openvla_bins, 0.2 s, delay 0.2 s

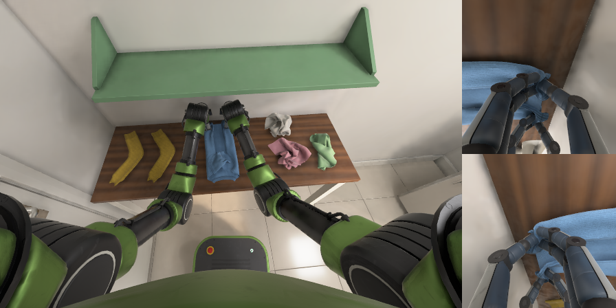R -17 -154 895, -10 34 94, 4 94 -33, 0, tips 0 -9 146, 12 4 146, -12 4 147. L -121 -146 890, 7 33 94, -13 -93 33, 0, tips 0 8 146, 12 -7 146, -12 -6 147. Base. Camera 1531, 0 -52 -85

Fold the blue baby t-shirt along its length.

129 129 111 146 127 131 0 128 128 128 128 128 128 128 128 128 128 129 111 146 127 126 0 128 128 128 128 128 128 128 128 128 128 128 128
